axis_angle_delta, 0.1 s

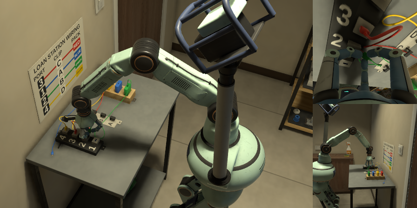R 523 122 37, -1 -14 -99, -1 -99 14, 15, tips 0 -15 131, 13 6 133, -15 7 132. Base. Camera -126 1169 1435, 22 -67 -70, -93 -36 5

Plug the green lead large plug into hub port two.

position: 0.0 0.3 0.4; rotation: -1.00 0.05 0.00 0.7; gripper: 0.0; thumb: 0.0 -0.1 0.0; index: -0.4 -0.1 -0.2; middle: 0.3 -0.1 -0.2
base: 0.0 0.0 0.0
